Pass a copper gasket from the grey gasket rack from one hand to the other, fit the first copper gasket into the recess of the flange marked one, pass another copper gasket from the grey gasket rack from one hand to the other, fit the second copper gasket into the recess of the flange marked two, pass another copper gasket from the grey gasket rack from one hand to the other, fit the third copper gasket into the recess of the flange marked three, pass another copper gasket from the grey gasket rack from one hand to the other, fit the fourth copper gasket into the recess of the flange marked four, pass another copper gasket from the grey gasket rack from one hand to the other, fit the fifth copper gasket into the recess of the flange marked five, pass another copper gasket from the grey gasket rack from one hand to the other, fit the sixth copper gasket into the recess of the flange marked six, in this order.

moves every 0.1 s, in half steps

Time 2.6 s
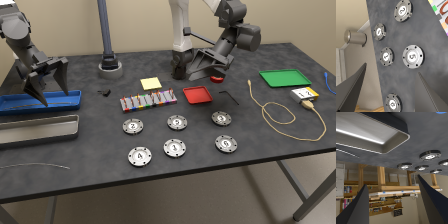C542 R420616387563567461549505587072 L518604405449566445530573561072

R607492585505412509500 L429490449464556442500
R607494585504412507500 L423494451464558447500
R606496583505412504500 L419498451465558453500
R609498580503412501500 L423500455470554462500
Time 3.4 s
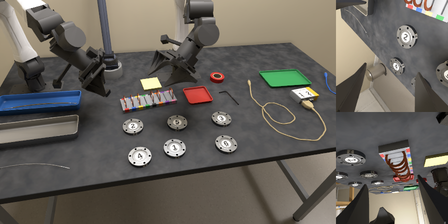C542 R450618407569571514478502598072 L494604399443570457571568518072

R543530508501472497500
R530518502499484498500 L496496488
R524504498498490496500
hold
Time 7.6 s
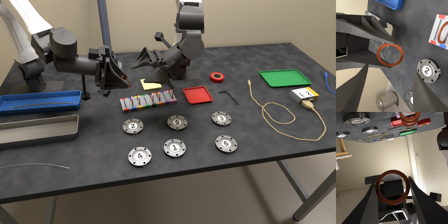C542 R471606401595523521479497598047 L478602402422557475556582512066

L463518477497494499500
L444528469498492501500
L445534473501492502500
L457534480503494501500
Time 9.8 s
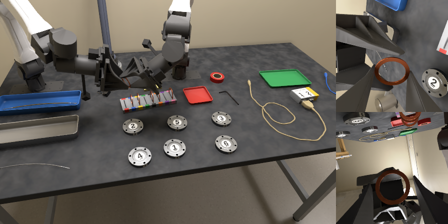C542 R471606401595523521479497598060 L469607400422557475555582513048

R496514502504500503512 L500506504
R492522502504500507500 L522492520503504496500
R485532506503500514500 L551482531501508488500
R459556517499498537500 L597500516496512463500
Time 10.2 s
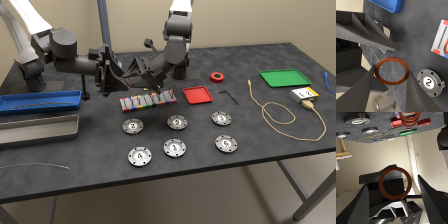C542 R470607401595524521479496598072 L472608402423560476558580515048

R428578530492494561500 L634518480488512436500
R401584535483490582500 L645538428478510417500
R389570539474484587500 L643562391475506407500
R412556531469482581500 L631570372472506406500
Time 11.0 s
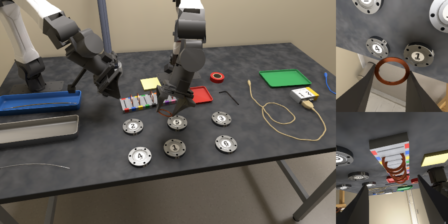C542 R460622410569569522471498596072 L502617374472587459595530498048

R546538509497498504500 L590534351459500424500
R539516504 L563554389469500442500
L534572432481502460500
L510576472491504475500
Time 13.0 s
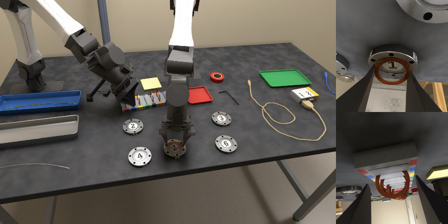C542 R472635414567570523469498595066 L510639362502587451600497499048

L497530533516498500500
R511508499
R509506500 L498528530
hold
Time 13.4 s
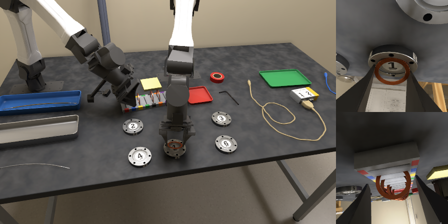C542 R473635414568570523469498595066 L510639362502587451600497499048

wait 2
L495528528514500501500
L494530526513500502500
L492530518511500503500
L493530513506500503500
L493532513
L492534515
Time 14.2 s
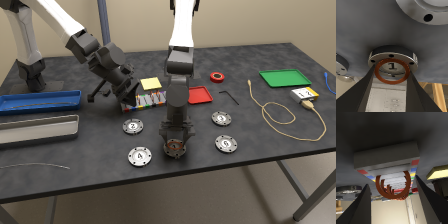C542 R473635414568570523469498595066 L510639362502587451600497499048

L492532515508500502500
hold
hold
R499502498499500498500 L494520510505500502503
R495498498499498494500 L495514507504500503507
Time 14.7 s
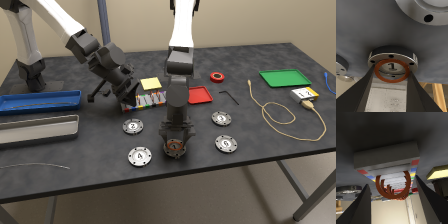C542 R473635414568570523469498595066 L510640362502587450600497499050

R493498499 L494512506
R491498500
hold
hold
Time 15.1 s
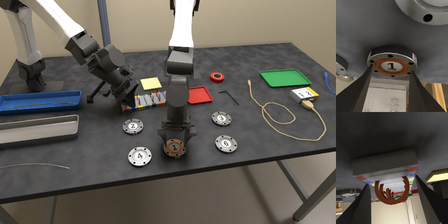C542 R472636414567570523470498595066 L510639362502587450600497499054

hold
R500488500499498494479
hold
hold
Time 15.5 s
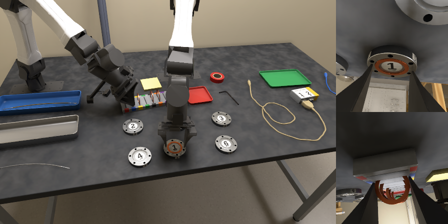C542 R472636414568570523470498595047 L510639362502587450600497499055

R500486500499498494497
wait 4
R498474501501498497500 L491476509
R499456503 L485440519507502510500
R503428505506498494500 L463404550518502529500
R513392507511498483500 L436370580527502554518
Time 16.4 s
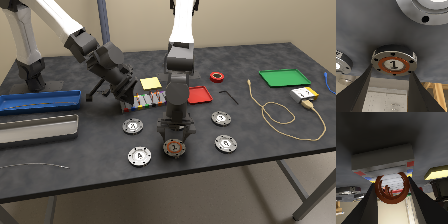C542 R471634414567570524469497595047 L509635364498589455600501498055

R535342493516496450500 L402350612533504582500
R549306478519496417500 L378352641540506603500
R541302458519500401500 L377372655548504610500
R523322449518502399500 L384388656551504611500
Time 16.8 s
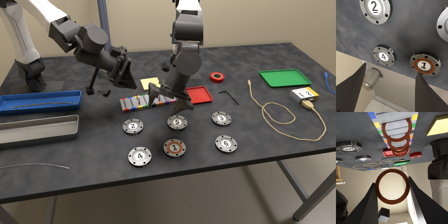C542 R476611409586544525472501596047 L496616379461586467592540498073

R495374457516504421500 L396390640548504606500
R481426465515506444500 L408388625541502601500
R477476474516506471500 L420394605532500592500
R476510481515506490500 L426406581523496581500
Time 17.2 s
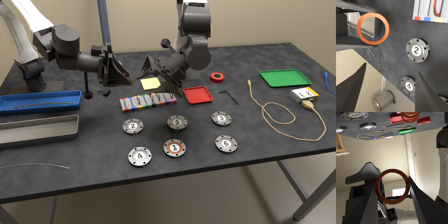C542 R472604402595521521478500598047 L485603395428567481567574507073

R484516491511504499500 L427442551511496558500
R490514499 L431480524502496533500
L443512513498500513500
L457528509499504498500
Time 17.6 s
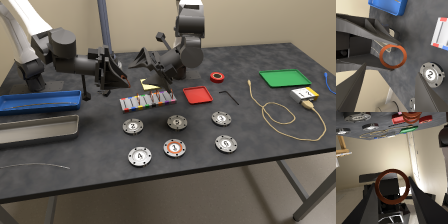C542 R471605400596521520480497598047 L476601401418556484554583511073

L474524507
L490516503499500494500
hold
hold
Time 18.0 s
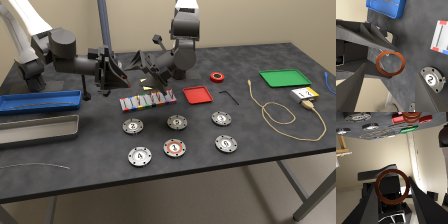C542 R471605400596521520480497598047 L474603402419557485556582511073

L490514494502498499494
L480522488
L472528486503498501500
L469530485
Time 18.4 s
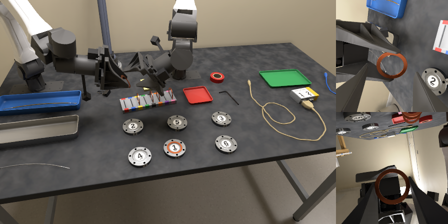C542 R471605400596521520480497598047 L472604401418556485555583510067

L472530486
L478526489504496498500
L485522494
L491520500505498497500
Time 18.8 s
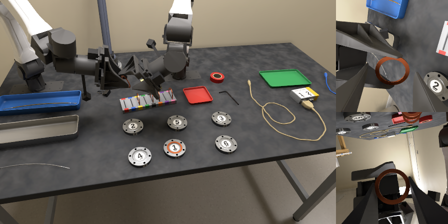C542 R471605400596521520480497598047 L469606400418556485555583511067

hold
hold
L496516502505500497480
hold
hold
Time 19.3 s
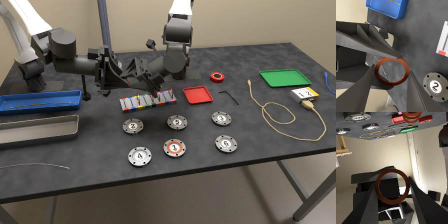C542 R471605400596521520480497598047 L469607400418556485555583511048

L498514501505500497497
hold
hold
L498514501
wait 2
R497506504503500501513
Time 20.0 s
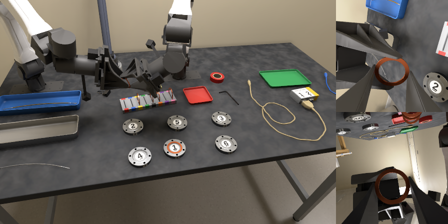C542 R471605400596521520480497598047 L469607400418556485555583511047

hold
hold
hold
R495510503504500503512 L512500509503502496500
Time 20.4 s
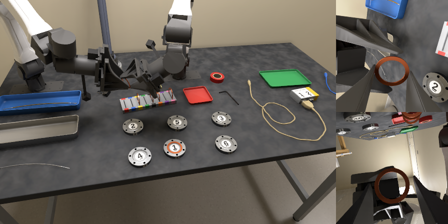C542 R471605401596521520480497598071 L469607400418556486555583511047

R489518506504500507500 L537480523499506494500
R472538511503498523500 L563486520492512477500
R443562521500496546500 L581512499481520449500
R413576533493492567500 L579538466466524425500
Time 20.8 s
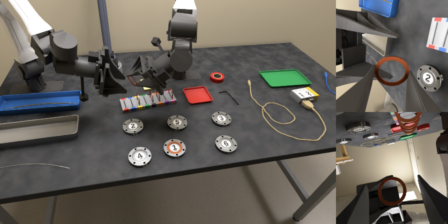C542 R468611402593530522479494598072 L475605400424563486563578506047

R390566541486486580500 L559562436455524413500
R389546539480482581500 L543576420453524409500
R400534538478478578500 L526572418452526412500
R420528529480480568500 L519560410450526416500
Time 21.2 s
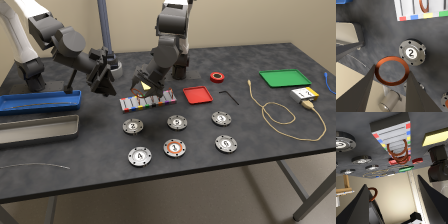C542 R458615407577559524475494597072 L479614393449584480586548483047

R445516521480484552500 L517546405447524419500
R473506510484490534500 L511546410447524424500
R500498504488492516500 L500554420452526428500
R512494501491494505500 L491564437460524440500
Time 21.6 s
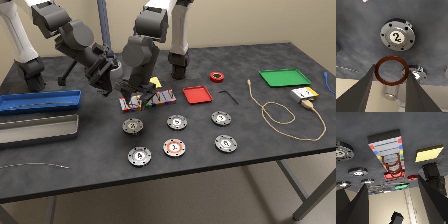C542 R455615409567570524470496595072 L477621384474590466592513464047

R514494497 L483574459471522454500
L484580484482518471500
L492580507494512481500
L497568515502510487500
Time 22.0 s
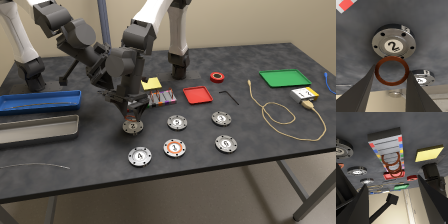C542 R455615410567570524469497595072 L475630382483591461590498456047

L498552517504506491500
L499536514506506494500
hold
hold
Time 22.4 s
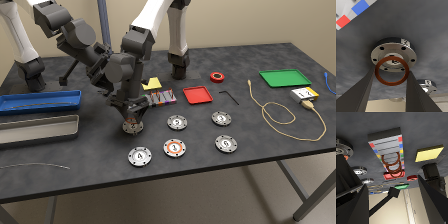C542 R455615410567570524469497595072 L475635384485592463589497455047

hold
L501524502502490499500
R506498494 L502530499502480499500
L500534500
L502538504504486498500
L506534515507492496500
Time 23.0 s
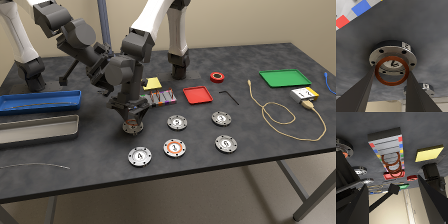C542 R455615409567570524469497595072 L475637384487592463592497460047

L509528525511496494500
L508522527513498495500
L509522529515498494500
hold
L508522527
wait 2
L505524527513500495500
L504526525512502498500
L502528520511502499500
L499530514508504498500
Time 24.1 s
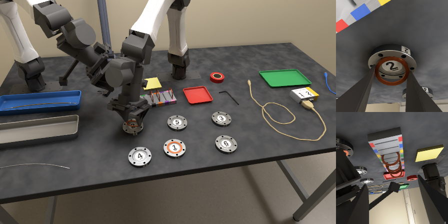C542 R455615409567570524469497595072 L475638385487592463592497461047

R506498494 L500532513
L501534515
hold
hold
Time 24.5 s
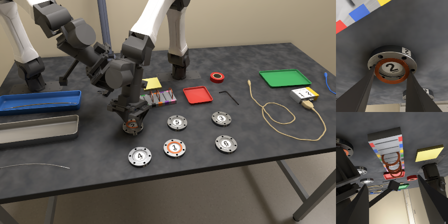C542 R455615409567570524469497595072 L475639384487592463592497461047

L499520512506502499503
L498512505504502500507
L498510505
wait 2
R508496493497500499500 L496478509504502503500
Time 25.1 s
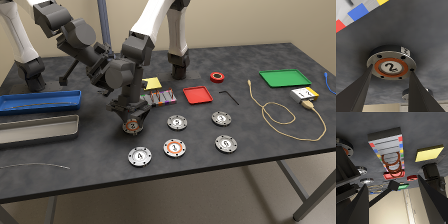C542 R455615409567570524469497595072 L475639384488592463592497461054

R511498494497502499500 L496442514506500506518
R526510493496504497500 L495402521512492523500
R546526493495508496500 L495368525518480545500
R574542499495510491500 L497358529524468569500
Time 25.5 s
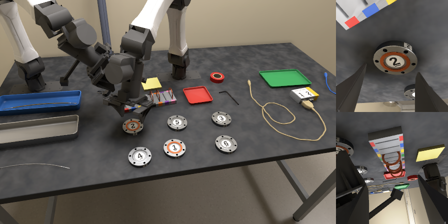C542 R457615409567570524469498595072 L475632386483593467593503462072

R593556504495512491500 L507372537530458586500
R590556511496508493500 L516396542535456590500
R577548513497506495500 L518410542536456587500
R553536510499502498500 L526416536531456583500
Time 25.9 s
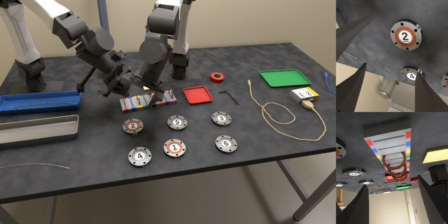C542 R468623412569569522470499595072 L480615386457584468590540485072

R532526508501500502500 L535418531527458576500
R518516504 L539428522521460564500
L542442514515466549500
L536464512510474531500
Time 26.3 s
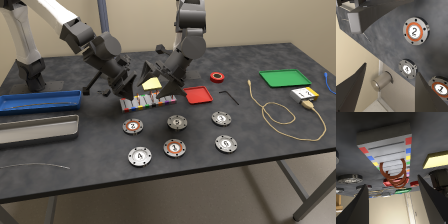C542 R471627413568570523469498595072 L489606387442572463576565508072

L533482510507480517500
R514498497 L519492510
L510494510
L501494511
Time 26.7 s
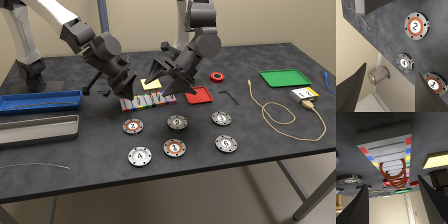C542 R471627413568570523469498595072 L493604387441570460571569515072

hold
R514500497499502498494
R513512500500502500500
R515528503500504500500
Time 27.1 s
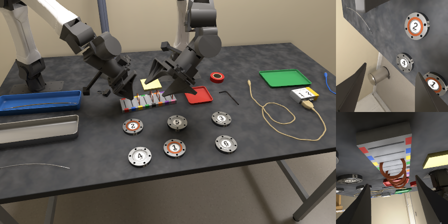C542 R471627413568570523469498595066 L493604387441570460571569515072

R527542508
R537554514
R542550514497504499500
R540538510497502499500
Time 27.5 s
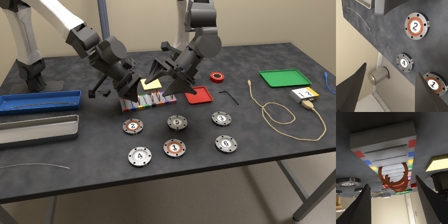C542 R475631415568570523469498595066 L493604387441570460571569515072

R532526505
R526518502
R521512500499502498500
R516510500
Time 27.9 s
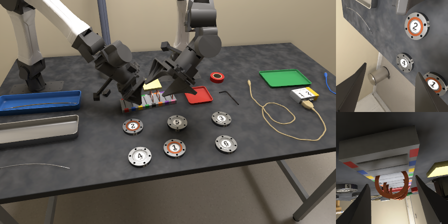C542 R478635416568570523469498595066 L493604387441570460571569515072

R512506501500502500500
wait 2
R504510498500500500500
R496518497
R495520496503498501500
R495520498503498501479
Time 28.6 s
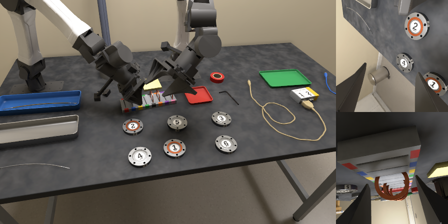C542 R478635416568570523469498595066 L493604387441570460571569515072

hold
R494520501
hold
R492520502502498504497
R490522503503498505500
R487520505504498507500
R483498507 L494492515504502507500
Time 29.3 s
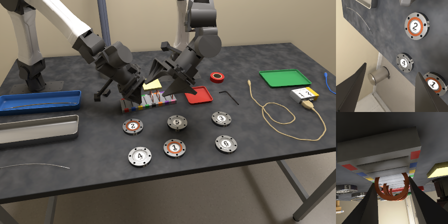C542 R478635416568569523469498595047 L493604387441570460571569515072

R484470509506498506500 L486488525504506512500
R499432510508498498500 L476478556508516523500
R517388511513496482500 L465466587510524535500
R542334493516496446500 L463456609509528545500
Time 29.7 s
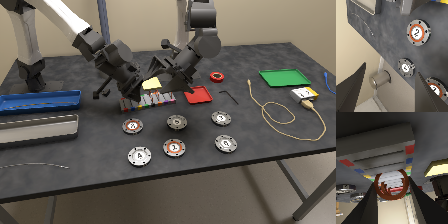C542 R477632417567570525469496595047 L491603390435567464567573514072

R558296473519498413500 L461452610505526547500
R549294451518502395500 L456470574500516538500
R525320441516504396500 L451494536496508522500
R497378449515506419500 L454516516499506510500
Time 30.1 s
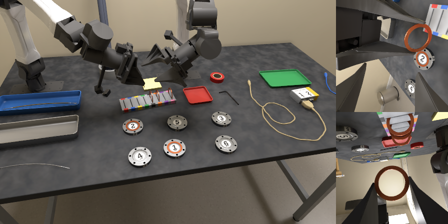C542 R482608409589538525472502596047 L487600403422556473555582511072

R484430461515506444500 L461528508502504499500
R480480472514508472500 L473522505
R478514480514508492500
R484520491512504501500
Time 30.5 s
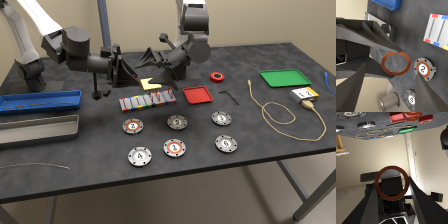C542 R479605403596520521479499598047 L482603404421556476555583511072

R489516497
hold
L498502501
L496504500499500498494
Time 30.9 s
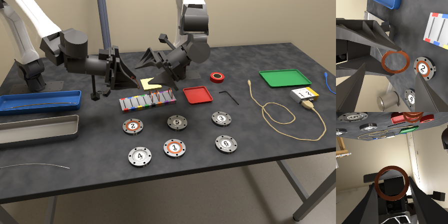C542 R478606402596521521480497598047 L482603404421556475555583511072

L488512495499500503500
L478522489500500509500
L471530484
L467530481501498511500
